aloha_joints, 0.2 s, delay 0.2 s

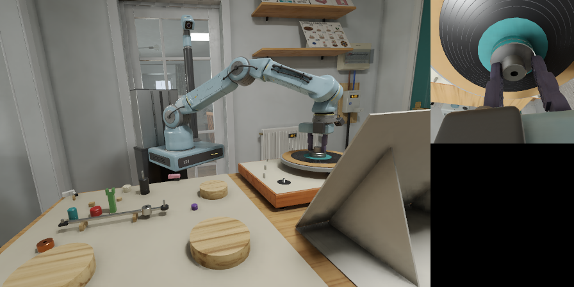R joints -20 59 -14 57 -8 77 77, 713 169 121, -1 1 -100, -100 3 1, 33. Torso joints 591. Base. Camera 966 -550 287, -73 65 -19, 67 74 -5
[-0.351, 1.038, -0.236, 0.994, -0.146, 1.345, 1.351, 0.46, 0.591, 0.000, 0.000, 0.000]

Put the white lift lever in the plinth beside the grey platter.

[-0.350, 1.040, -0.237, 0.985, -0.148, 1.352, 1.349, 0.47, 0.591, 0.000, 0.000, 0.000]
